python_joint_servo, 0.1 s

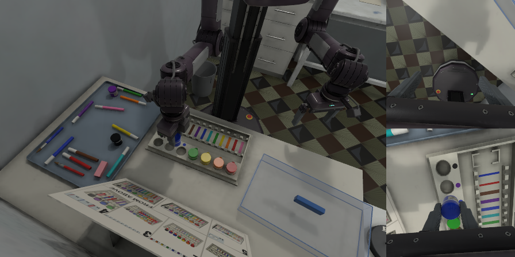R joints 8 -2 32 98 -24 -105 -62, 440 -389 91, 0 0 -100, -80 60 0, 34. L joints 1 -6 -12 103 -22 -106 33, 433 95 98, 0 0 -100, 0 -100 0, 110. Torso joints 829. Base. Camera 813 -396 670, -57 10 -82, 14 99 2
right.servo_j([0.139, -0.036, 0.562, 1.709, -0.418, -1.828, -1.077])
right.gripper.move(0.034)
left.servo_j([0.017, -0.111, -0.206, 1.794, -0.389, -1.854, 0.584])
left.gripper.move(0.110)
torso.move(0.829)
base.move(0.000, 0.000, 0.000)

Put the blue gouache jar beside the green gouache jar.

right.servo_j([0.160, -0.035, 0.523, 1.681, -0.442, -1.827, -1.100])
right.gripper.move(0.024)
left.servo_j([0.016, -0.111, -0.206, 1.796, -0.389, -1.854, 0.584])
